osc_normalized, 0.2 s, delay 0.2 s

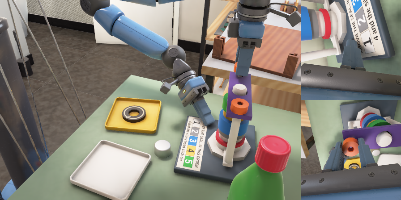R 679 -24 1067, 0 0 -100, 10 -100 0, 33. L 617 -17 876, 61 -58 -55, -40 38 -84, 0. Base. Camera 644 -693 1418, -23 78 -58, 96 28 -1

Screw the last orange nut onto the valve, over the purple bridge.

[-0.001, -0.001, -0.022, -0.001, -0.001, -0.166, 0.38, 0.000, 0.000, 0.000, 0.000, 0.000, 0.000, 1.00, 0.000, 0.000, 0.000]
